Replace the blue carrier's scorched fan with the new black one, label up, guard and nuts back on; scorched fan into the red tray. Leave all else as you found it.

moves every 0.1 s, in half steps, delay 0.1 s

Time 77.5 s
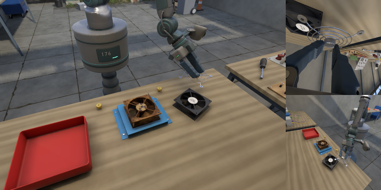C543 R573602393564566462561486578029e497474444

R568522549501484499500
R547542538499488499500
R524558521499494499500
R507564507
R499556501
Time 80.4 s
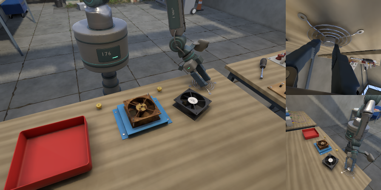C543 R589623405568567470551487585038e512493444

R476462492494492502500
R453450483486486505500
R431448473481482506500
R416458462478480509500
R401472452478480511500
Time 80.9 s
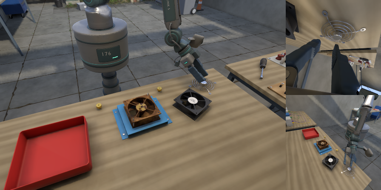C543 R582615403568567470545494589038e505484443

R388486447478480514500
R384494445478482514500
R384498448479482513500
R382498452481484512500
R379498455481484512500
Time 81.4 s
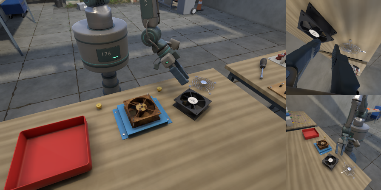C543 R551610388566568469525519595038e487477431

R379498460481484512500
R379498463481486512500
R384498466481486512500
R391498468482488510500
R407502470485490508500
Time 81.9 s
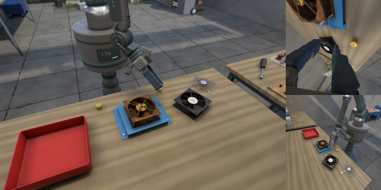C543 R519610377564569466507538592038e467474421

R421504474487492506500
R436504479490494504500
R451504484493498504500
R474502491
R493498498499500501500
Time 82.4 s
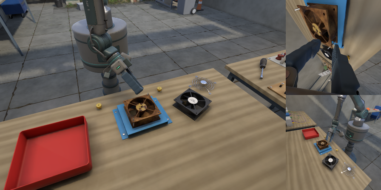C543 R499612370564568463499548588038e452476415

hold
R501498501
hold
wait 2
R503498503
hold
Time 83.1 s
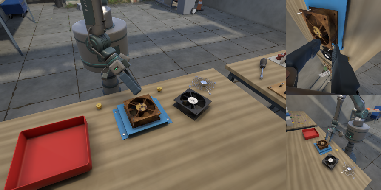C543 R498612369563568463498549587038e452476415

hold
hold
R507512496500500500483
R515524490
R519526486
R519520488
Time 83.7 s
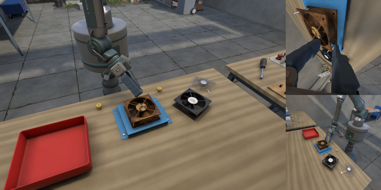C543 R500615368563568463498549587036e453479413

R515516492
R514514495
hold
R503500500
hold
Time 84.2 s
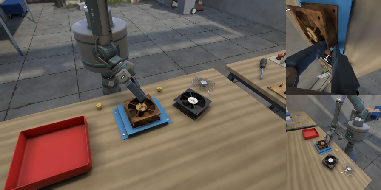C543 R504620365563568463498549587021e457483410

hold
R500496500500500500479
hold
hold
hold
hold
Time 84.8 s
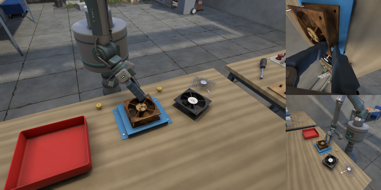C543 R504619365563568463498548587016e457483410

hold
R499496501497500500500
R499494501496500498500
R499488501493498498500
R499482501493498498500
R499478501495498497500
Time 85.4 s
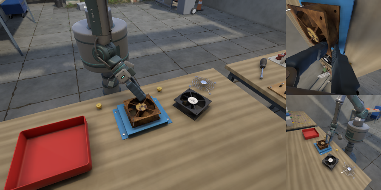C543 R504619365564568463497549587016e456483410

R499472501493500495500
R499466501
R500464500495500494500
R500464500
R499466499
